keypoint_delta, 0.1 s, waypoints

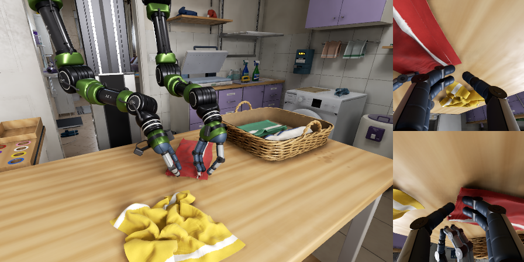R -67 360 575, 41 91 4, -21 5 98, 13, tips 0 -16 146, 12 15 147, -12 14 146. L 31 344 557, -21 91 -36, 79 -6 -61, 14, tips 0 16 146, 12 -15 147, -12 -15 146. Base. Camera 1263, 0 36 93, 100 0 0

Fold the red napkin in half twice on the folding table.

R500501500501500495498501503t500500500i500500501m500500500 L499493501507501498499501503t500500500i500500500m500499500 B500499500
